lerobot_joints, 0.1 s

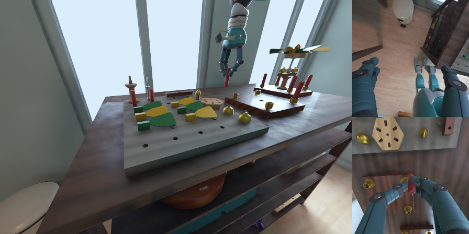R joints 98 101 -78 85 105 -86 20, 473 -528 133, -1 0 -100, 97 -23 -1, 4, tips 0 -12 145, 12 8 146, -12 11 146. L joints 114 74 -53 98 -72 115 -33, 472 243 299, 0 0 -100, 0 -100 0, 126, tips 0 75 145, 12 -74 147, -12 -74 147. Torso joints 409. Base. Head -35 25. Camera 175 -53 171, 74 -52 -42, -57 -82 0
{"right_j1.pos": 98.0, "right_j2.pos": 101.1, "right_j3.pos": -78.4, "right_j4.pos": 85.2, "right_j5.pos": 104.7, "right_j6.pos": -85.6, "right_j7.pos": 19.8, "right_grip.pos": 3, "right_thumb_x.pos": 0.0, "right_thumb_y.pos": -11.5, "right_thumb_z.pos": 144.6, "right_index_x.pos": 11.5, "right_index_y.pos": 7.9, "right_index_z.pos": 146.1, "right_middle_x.pos": -11.5, "right_middle_y.pos": 10.5, "right_middle_z.pos": 146.0, "left_j1.pos": 113.6, "left_j2.pos": 73.7, "left_j3.pos": -52.9, "left_j4.pos": 98.2, "left_j5.pos": -71.6, "left_j6.pos": 114.9, "left_j7.pos": -33.1, "left_grip.pos": 100, "left_thumb_x.pos": 0.0, "left_thumb_y.pos": 75.1, "left_thumb_z.pos": 145.4, "left_index_x.pos": 11.5, "left_index_y.pos": -74.0, "left_index_z.pos": 146.6, "left_middle_x.pos": -11.5, "left_middle_y.pos": -74.0, "left_middle_z.pos": 146.6, "t1.pos": 409.2, "forward.pos": 0.0, "left.pos": 0.0, "turn_left.pos": 0.0, "pan.pos": -35.0, "tilt.pos": 25.0}

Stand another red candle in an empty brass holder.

{"right_j1.pos": 95.8, "right_j2.pos": 104.0, "right_j3.pos": -78.1, "right_j4.pos": 79.8, "right_j5.pos": 105.8, "right_j6.pos": -86.1, "right_j7.pos": 11.4, "right_grip.pos": 0, "right_thumb_x.pos": 0.0, "right_thumb_y.pos": -3.1, "right_thumb_z.pos": 141.4, "right_index_x.pos": 11.5, "right_index_y.pos": 1.0, "right_index_z.pos": 143.2, "right_middle_x.pos": -11.5, "right_middle_y.pos": 4.9, "right_middle_z.pos": 143.8, "left_j1.pos": 113.7, "left_j2.pos": 73.7, "left_j3.pos": -52.9, "left_j4.pos": 98.2, "left_j5.pos": -71.6, "left_j6.pos": 114.9, "left_j7.pos": -33.1, "left_grip.pos": 100, "left_thumb_x.pos": 0.0, "left_thumb_y.pos": 75.1, "left_thumb_z.pos": 145.4, "left_index_x.pos": 11.5, "left_index_y.pos": -74.0, "left_index_z.pos": 146.6, "left_middle_x.pos": -11.5, "left_middle_y.pos": -74.0, "left_middle_z.pos": 146.6, "t1.pos": 409.2, "forward.pos": -0.1, "left.pos": -0.1, "turn_left.pos": 0.0, "pan.pos": -34.9, "tilt.pos": 25.0}
